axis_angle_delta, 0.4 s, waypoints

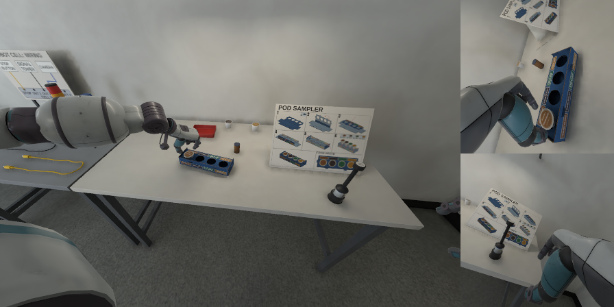R 634 -339 168, 35 17 -92, 91 19 38, 49, tips 22 11 153, 22 105 155, 9 54 93. L 634 514 82, 14 35 -93, -88 47 5, 32, tips 21 -21 153, 22 -92 155, 9 -54 89. Base. Head 30 40. Camera 226 43 545, 66 38 -64, 50 -87 0

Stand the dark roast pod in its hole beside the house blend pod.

right position: 0.0 0.0 -0.1; rotation: 0.37 0.54 0.76 0.4; gripper: 4.9; thumb: 0.0 0.0 0.0; index: 0.0 0.0 0.0; middle: 0.0 0.0 0.0
left position: 5.8 -0.1 5.0; rotation: -0.31 0.63 0.71 0.4; gripper: 5.1; thumb: 0.0 1.3 0.0; index: 0.0 -1.3 -0.1; middle: 0.0 0.0 0.3
base: 0.0 0.0 0.0
